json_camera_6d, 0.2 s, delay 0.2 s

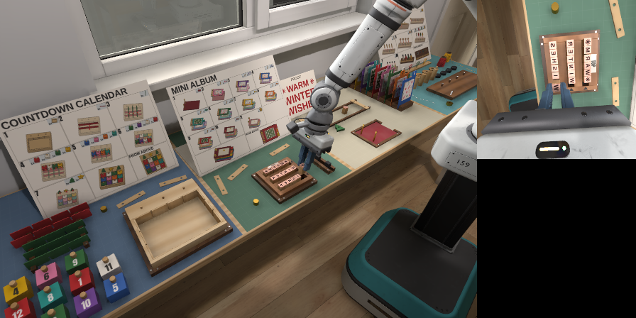R 200 16 894, -12 81 57, -55 -53 64, 15. Base. Camera 1416, -3 -76 -65
{"arm": {"position": [0.200, 0.016, 0.894], "rotation": [-0.825, 0.242, -0.511, -0.553, -0.534, 0.640], "gripper": 0.015}, "base": [0.000, 0.000, 0.000]}

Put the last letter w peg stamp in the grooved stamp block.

{"arm": {"position": [0.199, 0.031, 0.905], "rotation": [-0.824, 0.243, -0.512, -0.554, -0.533, 0.640], "gripper": 0.007}, "base": [0.000, 0.000, 0.000]}
